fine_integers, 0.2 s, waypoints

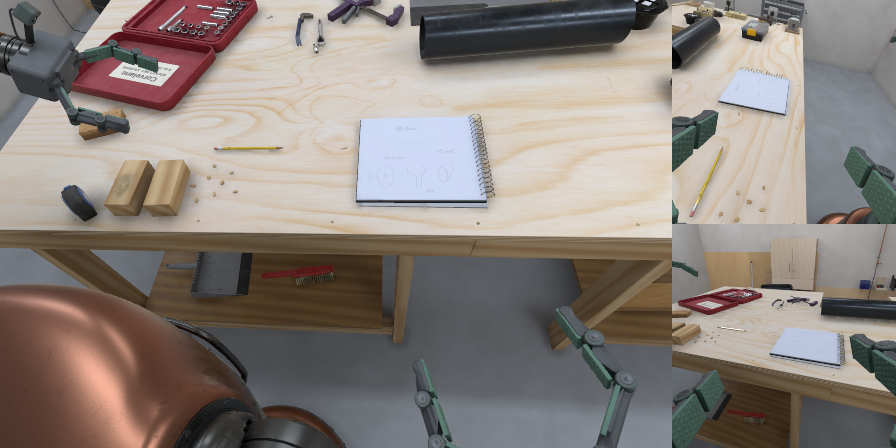R 190 -438 274, 94 27 -21, 32 -91 25, 138. L 590 82 278, 0 -91 -41, -100 3 -5, 138. Camera 56 -331 689, 55 12 -83, 7 -99 -10
18964,-43844,27360,-23497,-6559,-19630,13800,58951,8249,27819,14756,-15640,10102,13800

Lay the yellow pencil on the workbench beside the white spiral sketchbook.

18964,-43844,27360,-23497,-6559,-19630,9800,58951,8249,27819,14756,-15640,10102,13800
